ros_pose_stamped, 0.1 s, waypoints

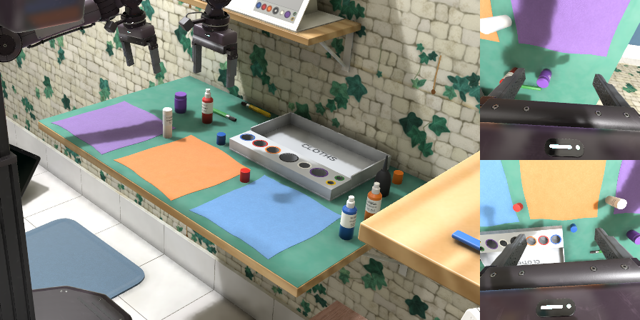R 405 -239 235, 0 0 -100, 0 100 0, 110. L 436 88 156, 13 -10 -99, -3 99 -10, 110. Base. Camera -683 -1385 852, 64 61 -48, 71 -70 5
right_pose: {position: {x: 0.4047, y: -0.2388, z: 0.2348}, orientation: {x: 0.000, y: -1.000, z: -0.001, w: 0.001}}
right_gripper: {position: 0.1100}
left_pose: {position: {x: 0.4363, y: 0.0875, z: 0.1558}, orientation: {x: -0.016, y: 0.996, z: -0.050, w: 0.066}}
left_gripper: {position: 0.1100}
base: {forward: 0.0000, left: 0.0000, turn_left: 0.000}

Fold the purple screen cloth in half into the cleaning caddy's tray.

right_pose: {position: {x: 0.4050, y: -0.2390, z: 0.2347}, orientation: {x: 0.000, y: -1.000, z: 0.000, w: 0.001}}
left_pose: {position: {x: 0.4298, y: 0.0852, z: 0.1648}, orientation: {x: 0.050, y: 0.990, z: -0.067, w: 0.116}}
base: {forward: -0.0001, left: -0.0002, turn_left: 0.000}
